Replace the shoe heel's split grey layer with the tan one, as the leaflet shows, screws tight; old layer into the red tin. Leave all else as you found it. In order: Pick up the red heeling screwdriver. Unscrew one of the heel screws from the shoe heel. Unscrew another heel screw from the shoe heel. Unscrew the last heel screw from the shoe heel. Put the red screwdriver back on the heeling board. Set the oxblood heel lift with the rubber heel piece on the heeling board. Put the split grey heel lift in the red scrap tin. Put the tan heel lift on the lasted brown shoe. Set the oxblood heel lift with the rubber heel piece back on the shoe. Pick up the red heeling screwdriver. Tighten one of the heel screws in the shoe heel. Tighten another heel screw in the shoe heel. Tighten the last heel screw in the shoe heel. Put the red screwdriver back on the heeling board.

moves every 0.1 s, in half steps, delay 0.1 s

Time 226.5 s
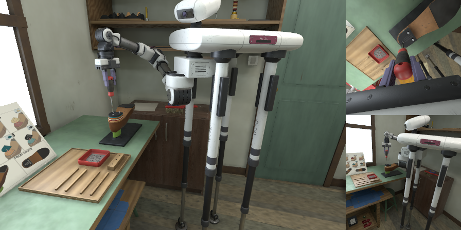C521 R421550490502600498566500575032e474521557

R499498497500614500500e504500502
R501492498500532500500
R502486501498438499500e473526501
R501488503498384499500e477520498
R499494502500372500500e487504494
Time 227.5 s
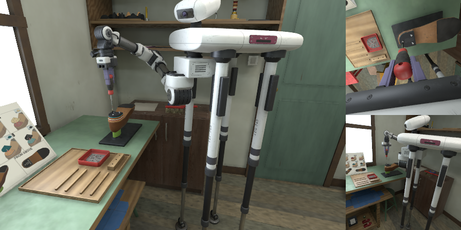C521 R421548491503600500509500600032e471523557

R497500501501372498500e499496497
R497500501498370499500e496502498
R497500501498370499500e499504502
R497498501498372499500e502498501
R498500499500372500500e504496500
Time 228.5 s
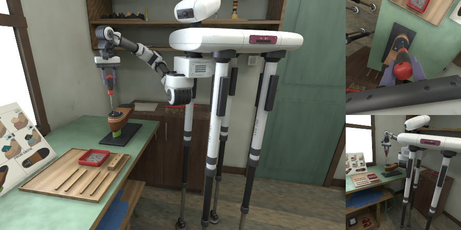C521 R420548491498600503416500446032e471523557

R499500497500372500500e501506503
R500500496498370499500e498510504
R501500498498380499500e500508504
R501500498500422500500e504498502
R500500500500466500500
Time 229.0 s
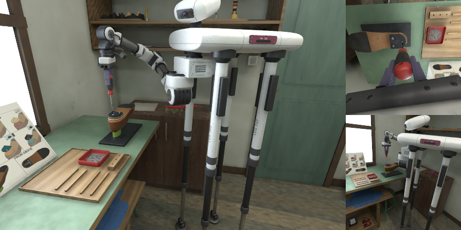C521 R420548490497600499510500401032e472524558

R500500500
hold
hold
R502500501
R502504501
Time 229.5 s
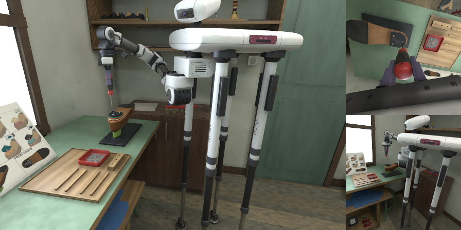C521 R420548490497600499525500403032e472524558

R502512501
R500516500500508500500
R500512500502550501500
R500504500502596501500e517468492
R499504502503624499500e505482494
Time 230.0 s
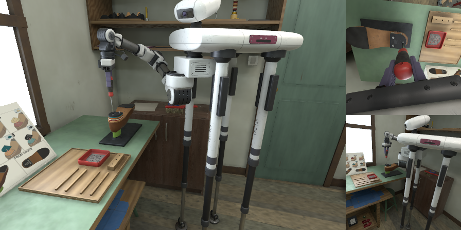C521 R420550490496600500504500400032e473523558

R499504502501630498500e494498495
R499504502500630500500e490504498
R501504503500630500500e496498498
R501504503500630500500e496498498
R504504502500630500500e496502498
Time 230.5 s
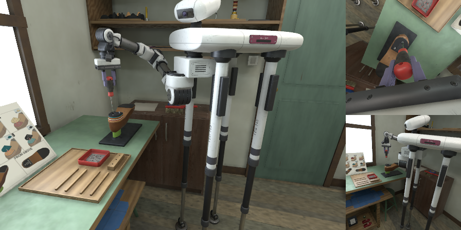C521 R420550491498600503412500452032e473521557

R504504502500630500500e494506499
R503504499500630500500e498502499
R503504499501630498500e500500500
R503504499500630500500e499504502
R503504499500630500500e501504503
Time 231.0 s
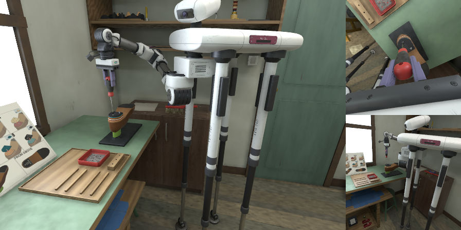C521 R420551491502600503419500558032e473520556

R503504499500630500500e503502503
R502504496500630500500e503504503
R502504496500630500500e507500503
R502504496500630500500e507502503
R502504496500630500500e506504505
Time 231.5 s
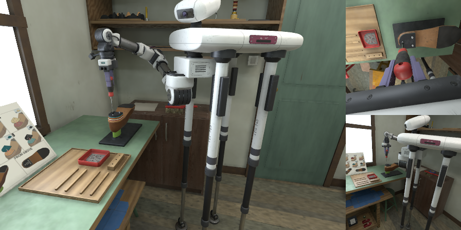C521 R421551491503600499517500599032e474521557

R500504496500630500500e502508505
R499504497500630500500e507500503
R497502497500630500500e507498503
R499498497500614500500e504500502
R498492499500530500500e491508500
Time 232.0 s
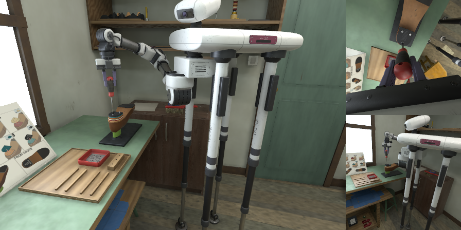C521 R421551490500600497596500528032e475520558

R500484500498438499500e473528501
R502486501498384499500e472524499
R501496503498372499500e486510498
R501498503500372500500e499494497
R501498503500372500500e500490496
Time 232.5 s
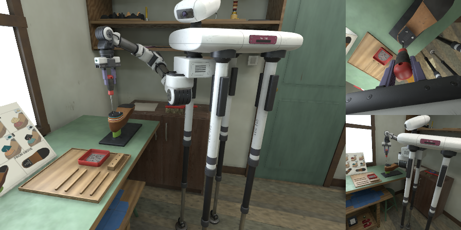C521 R421549490503600497561501579032e471524558

R499500502500372500500e500492496
R498500504500372500500e497496497
R498500504500372500500e497496497
R499500502498370499500e499496497
R497500501499370497500e499494497
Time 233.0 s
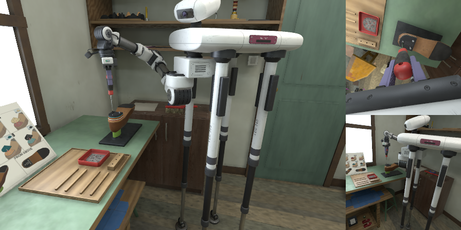C521 R421549491503600501456500590032e471523557

R497500501498372499500e499498497
R498498499500372500500e498498499
R498500499500372500500e500500500
R496498498500372500500e500498500
R496500498498372499500e504502502
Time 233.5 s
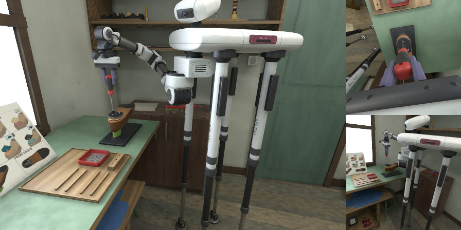C521 R420549491500600504400500500032e471522556

R499500497499370497500e504500502
R501500498501370498500e504502502
R499500497500372500500e505500502
R499500497498372499500e500510504
R501498498498372499500e498510504
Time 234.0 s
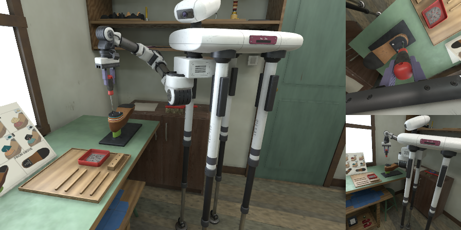C521 R420549490497600502456500410032e472523557

R501500498500378500500e496512505
R501500498500420500500
hold
R500500500500494500500
hold
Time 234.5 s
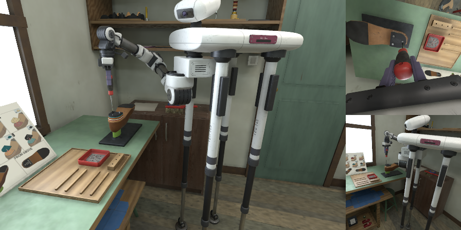C521 R420549490497600499524500403032e470525558

hold
R500502500e504496500
R500504500
R500510500
R500514500500508500500
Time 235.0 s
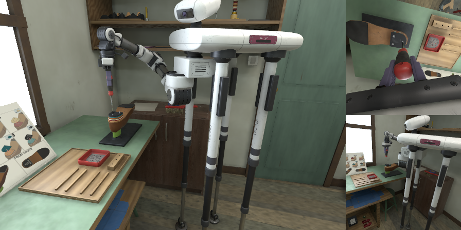C521 R420549490496600500524500403032e471525558

R499512502500550500500
R499506502500594500500e525462494
R499504502500622500500e516472494
R499504502500628500500e500492496
R499504502500628500500e493502497
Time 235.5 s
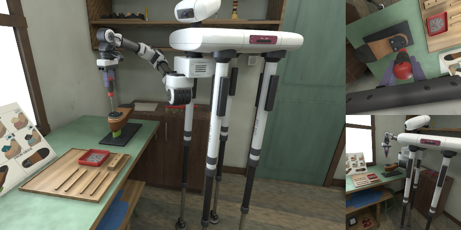C521 R420551490497600502461500408032e474521557

R499504502500628500500e492504499
R502504501500630500500e492504499
R502504501500630500500e496502500
R502504501499630502500e500502500
R502504501499628502500e496504498
